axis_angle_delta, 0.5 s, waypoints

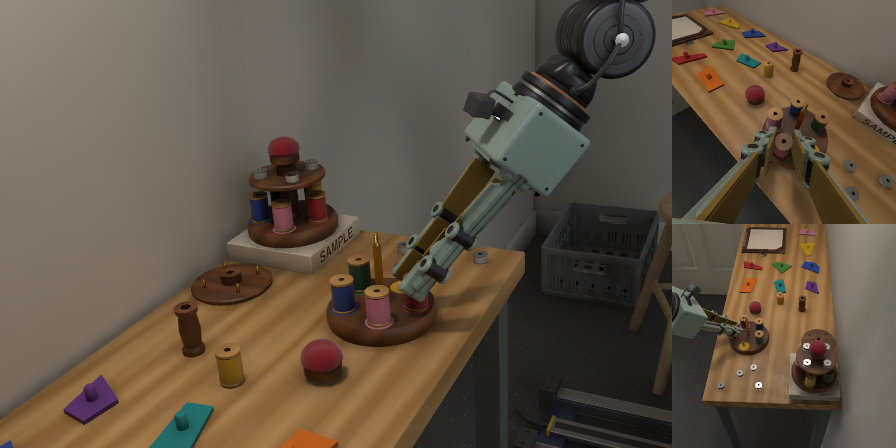R 758 -525 69, 40 -52 -75, -80 -60 0, 27. Camera 1490 -179 487, -78 -48 -39, -49 87 -9

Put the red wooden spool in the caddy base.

position: 0.0 0.0 -0.1; gripper: 4.2
